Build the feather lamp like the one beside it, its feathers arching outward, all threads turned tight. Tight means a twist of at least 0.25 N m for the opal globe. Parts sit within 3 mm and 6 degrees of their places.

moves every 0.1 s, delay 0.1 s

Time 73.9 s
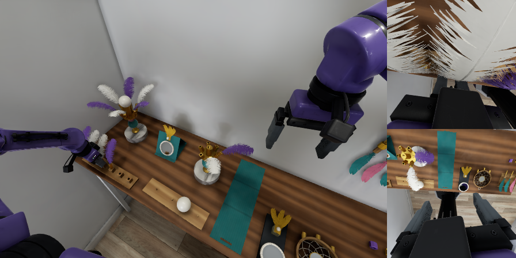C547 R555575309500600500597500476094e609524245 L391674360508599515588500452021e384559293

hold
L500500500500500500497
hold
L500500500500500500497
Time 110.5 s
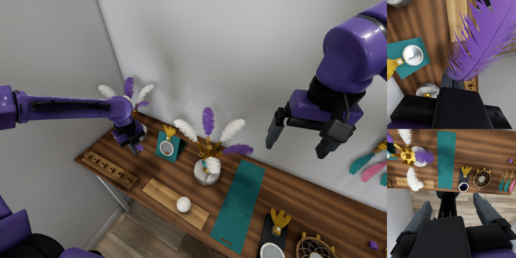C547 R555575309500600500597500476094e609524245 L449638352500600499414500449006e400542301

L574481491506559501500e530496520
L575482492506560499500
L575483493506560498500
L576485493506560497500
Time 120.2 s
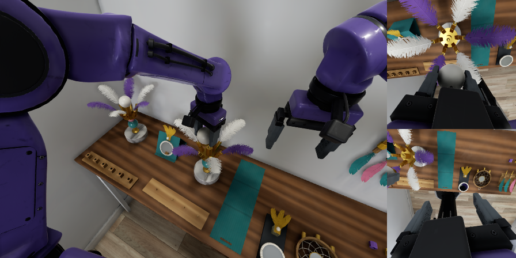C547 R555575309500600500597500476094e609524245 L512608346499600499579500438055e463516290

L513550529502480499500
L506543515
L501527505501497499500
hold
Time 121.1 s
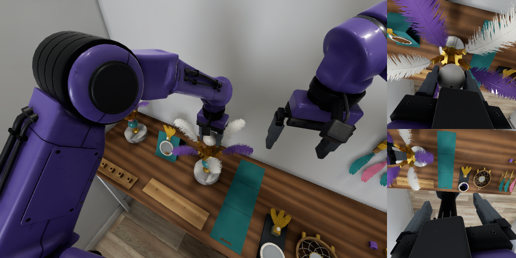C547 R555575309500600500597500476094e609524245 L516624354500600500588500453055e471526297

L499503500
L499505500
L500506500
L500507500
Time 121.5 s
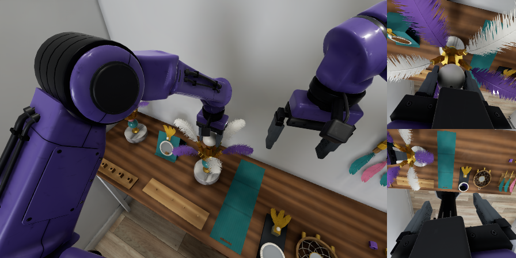C547 R555575309500600500597500476094e609524245 L516625354500600500588500453055e471526298

L500507500
L500505500
hold
hold
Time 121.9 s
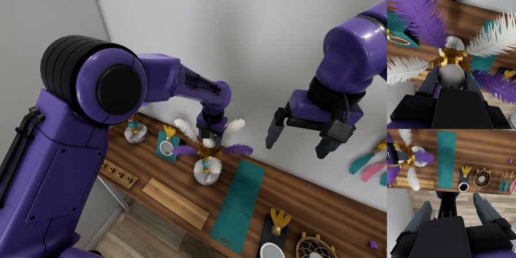C547 R555575309500600500597500476094e609524245 L516627354500600500588500453055e471527299

L499500500500503500500
L499500500500523501500
L500501500500545501500
L500501500500562501500
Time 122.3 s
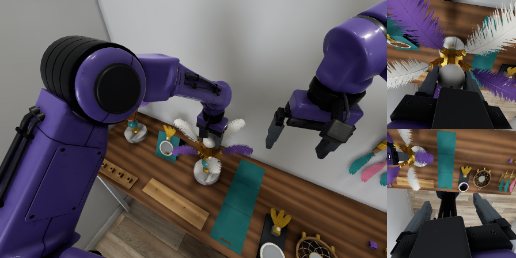C547 R555575309500600500597500476094e609524245 L516627354500600500575500434055e469527300

L500501500500567500500
L500501500500569500500
L500501500500569500500
L500501500500569500500
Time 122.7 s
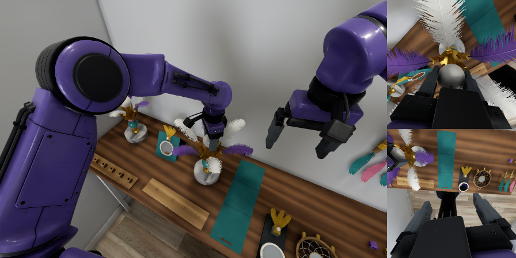C547 R555575309500600500597500476094e609524245 L516627354500600500502500400055e462530306

L500501500500569500500
L500501500500569500500
L500501501500569500500e477517517
L500501501500568500500
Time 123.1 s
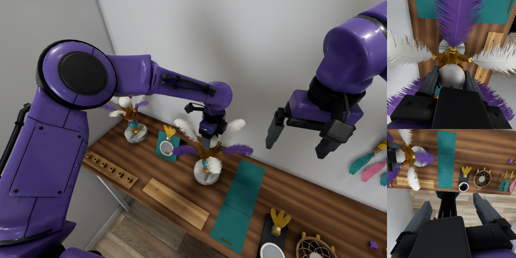C547 R555575309500600500597500476094e609524245 L516627354499600500427500432055e454535311

L500501501499568500500
L500500501499569500500
L500500501499569500500
L500500501500569500500
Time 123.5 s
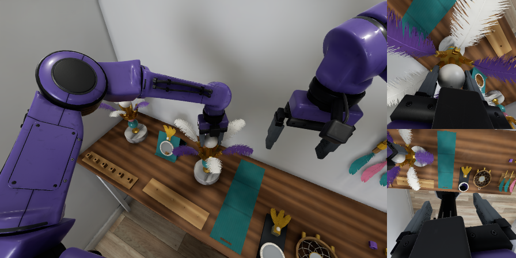C547 R555575309500600500597500476094e609524245 L516627354500600500400500509055e448541316

L500501501500568500500e485523511
L500500501500569500500
L500500501500569500500
L500500501500569500500
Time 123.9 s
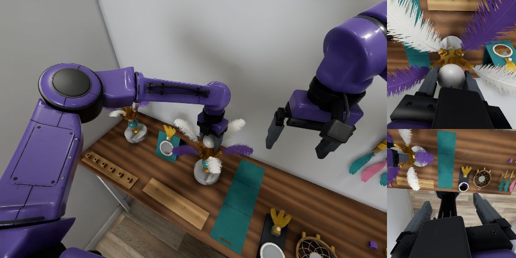C547 R555575309500600500597500476094e609524245 L516627354500600500440500580055e443549320

L500500501500565500500
L500500501500545500500
L500500501500523500500
hold
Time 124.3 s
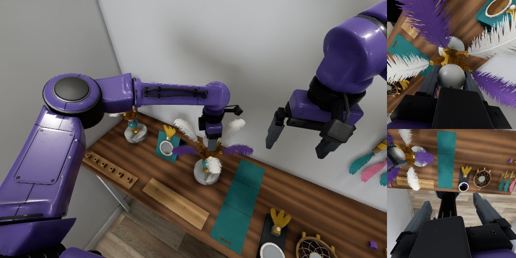C547 R555575309500600500597500476094e609524245 L516627354500600500495500600055e441553321

hold
hold
L500500501500500500510
L500500501500500500509
hold
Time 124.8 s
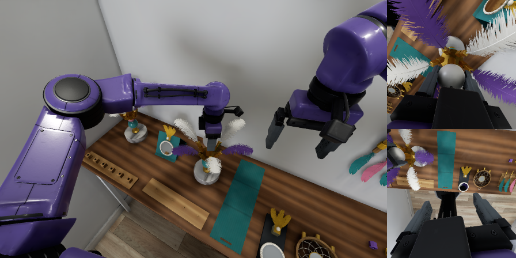C546 R555575309500600500597500476094e609524245 L516627355500600500497500600064e441553321

hold
L501500499500495500500e498502500
L500500499500475500500
L500500499500453500500
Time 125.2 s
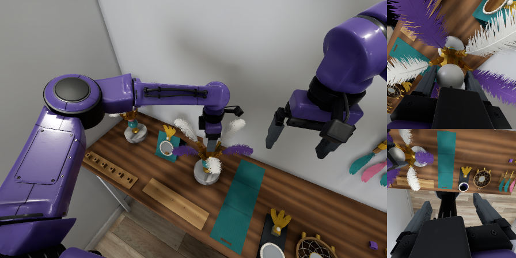C547 R555575309500600500597500476094e609524245 L516627354500600500494500600064e441553321

L500500499500437500500
L500500499500431500500e510480493
L500500499500429500500
L500499500500429500500
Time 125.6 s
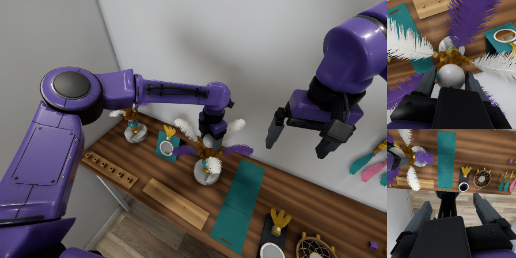C547 R555575309500600500597500476094e609524245 L516628354500600500428500570064e444547319

L500500500500429500500
L500499500501429500500
L500500500501429500500e515481488
L500499500500430500500
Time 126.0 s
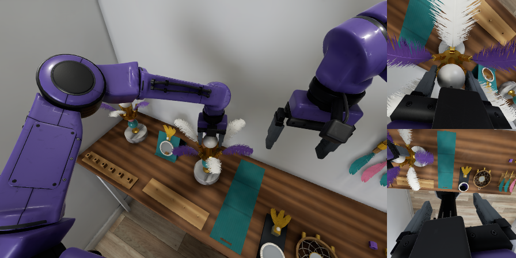C547 R555575309500600500597500476094e609524245 L516628354500600500400500490064e450539315

L500500500500430500500
L500499500500430500500
L500500500500429500500
L500499500500429500500
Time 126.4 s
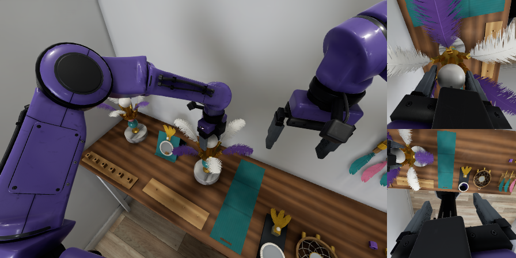C547 R555575309500600500597500476094e609524245 L516627354500600500442500418064e457533310

L500500500500429500500
L500499500500430500500
L500500500500430500500
L500500500500430500500
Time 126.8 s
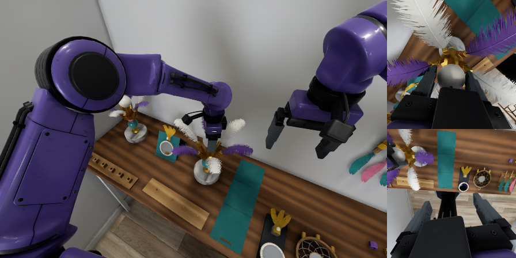C547 R555575309500600500597500476094e609524245 L516627354500600500525500403064e465529303

L500500500500429500500
L500500500500429500500e516497488
L500499500500430500500e509499494
L500500500500430500500e504500497
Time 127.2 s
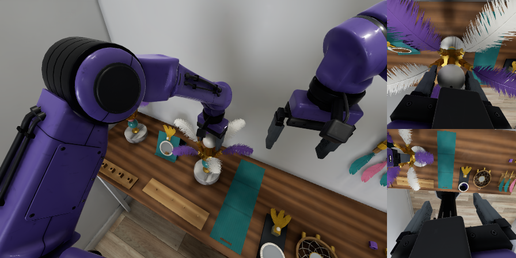C547 R555575309500600500597500476094e609524245 L516627354500600500590500456064e471527299

L499500500500430500500e501500499
L499500500500429500500e500500500
L500500500500429500500e498500501
L500500499500433500500e501500500
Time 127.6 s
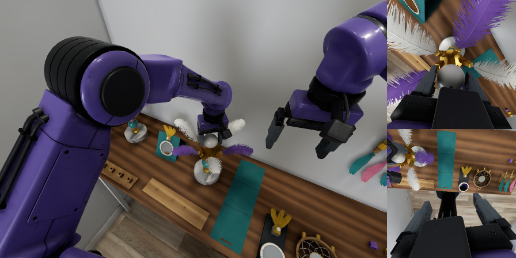C547 R555575309500600500597500476094e609524245 L516627354500600500592500539064e472527299

L500500499500453500500
L500500500
hold
hold
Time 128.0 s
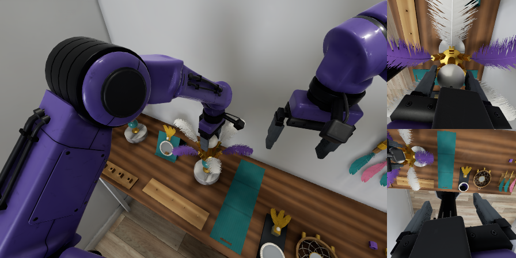C547 R555575309500600500597500476094e609524245 L516628354500600500560500580064e473528298

hold
L500500500500500500486
hold
hold
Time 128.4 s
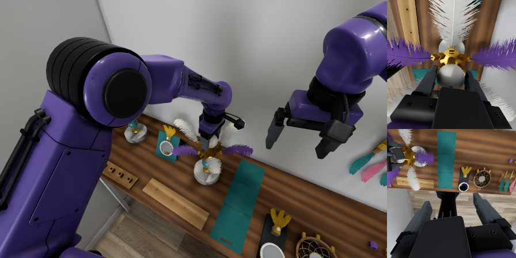C547 R555575309500600500597500476094e609524245 L516628354500600500560500580055e473528298

hold
L500500500500512500500
L500500500500535500494
L500500500500556500500
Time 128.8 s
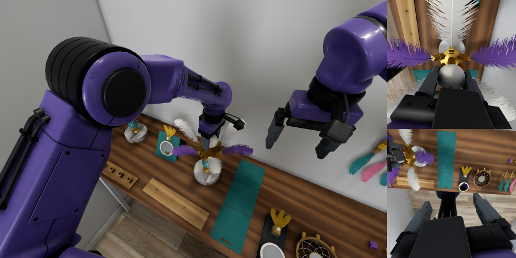C547 R555575309500600500597500476094e609524245 L516628354499600500571500570054e471527299

L500500500500567500500e475505518
L500500500499569500500
L500500500499569500500
L500500500499569500500
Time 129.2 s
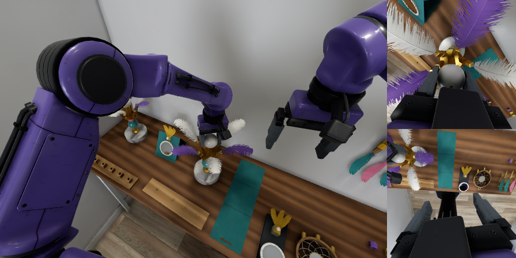C547 R555575309500600500597500476094e609524245 L516628354500600500600500496054e463529305

L500500500500570500500
L500500500500570500500
L500500500500570500500e477516517
L500500500500569500500
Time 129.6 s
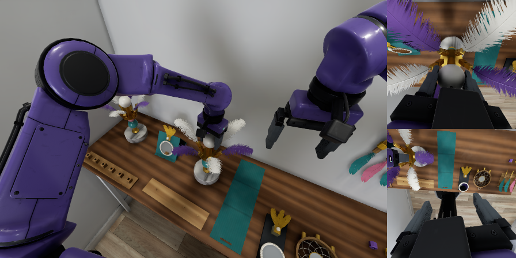C547 R555575309500600500597500476094e609524245 L516628354500600500562500422054e455534310

L500500500500569500500
L500500500500569500500
L500500500500570500500e483521514
L500500500500570500500
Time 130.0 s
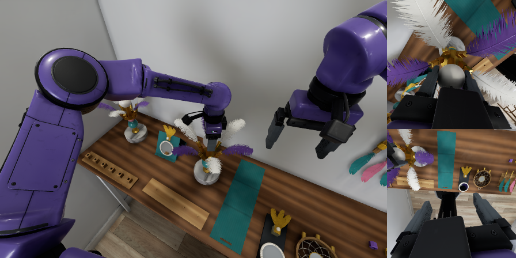C547 R555575309500600500597500476094e609524245 L516628354500600500483500401054e449540315

L500500500500570500500
L500500500500569500500e486521510
L500500500500569500500
L500500500500569500500
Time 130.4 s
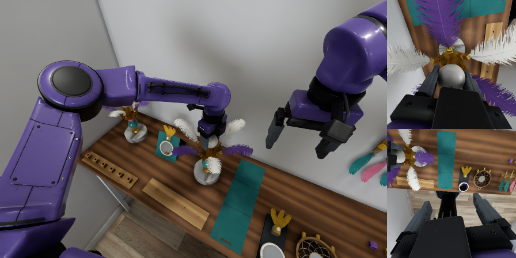C547 R555575309500600500597500476094e609524245 L516628354500600500415500447054e444547319

L500500500499570500500e490523508
L500500501499570500500
L500500501500570500500
L500500501500569500500e493520505
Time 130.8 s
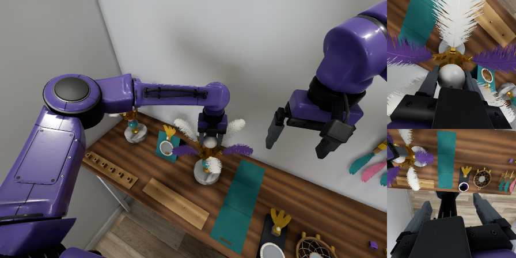C547 R555575309500600500597500476094e609524245 L516628354500600500404500529054e441555322

L500500500500569500500
L500500501500570500500e494521504
L500500501500570500500
L500500501500557500500
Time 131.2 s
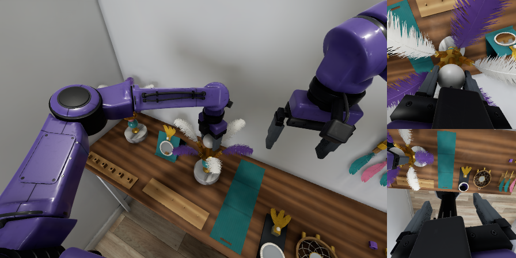C547 R555575309500600500597500476094e609524245 L516628354500600500459500591054e438562323

L500500501500534500500e499512502
hold
hold
hold
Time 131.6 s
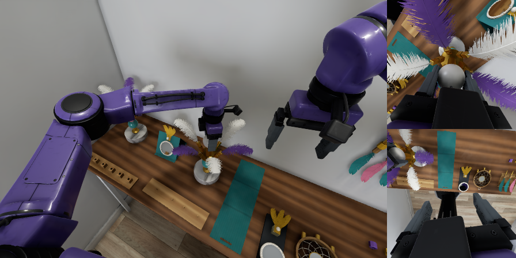C546 R555575309500600500597500476094e609524245 L516628354500600500488500599054e438565324

L500500500500500500500
hold
hold
hold
L500500500500500500500
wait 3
L500500500500500500510
hold
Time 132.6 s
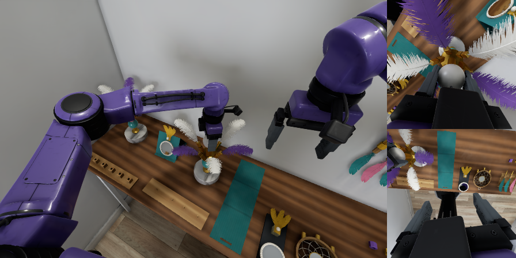C547 R555575309500600500597500476094e609524245 L516628354500600500488500599065e438565324

hold
L500500500500485500500
L500500500500463500500
L500500500500443500500e504484498
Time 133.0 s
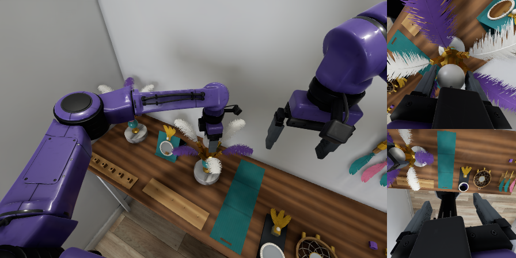C547 R555575309500600500597500476094e609524245 L516628354500600500472500596064e438563323

L500500500500434500500
L500500500500432500500e504481496
L500499500500432500500
L499499500500432500500e507482496
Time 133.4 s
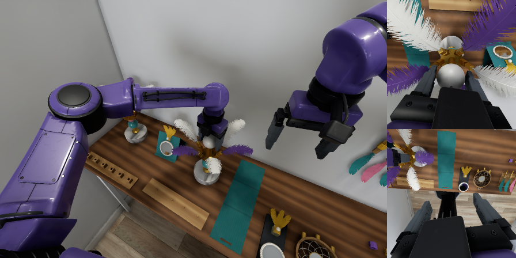C547 R555575309500600500597500476094e609524245 L516628354500600500411500546064e440557322

L500499500500432500500
L500500500500432501500e508482494
L500500500500432501500
L500500500500432500500
